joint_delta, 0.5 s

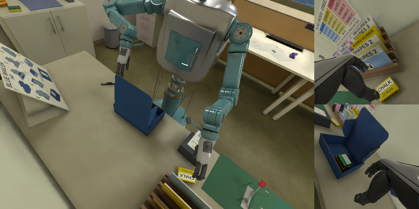R joints 58 65 -70 136 39 -68 55, 406 -203 168, 1 0 -100, 95 33 1, 66, tips 15 6 124, 21 87 125, 4 87 125. L joints 35 24 -10 88 2 -73 33, 611 375 132, 15 8 -98, -89 -43 -18, 71, tips 15 -3 125, 21 -90 126, 4 -90 125. Torso joints 334. Base. Camera 902 276 728, -58 -27 -77, -56 81 15

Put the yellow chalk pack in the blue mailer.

R500500500499501500500501t500499500i500501500m500501500 L585496500382584458427501t500500500i500500500m500500500 B500500500
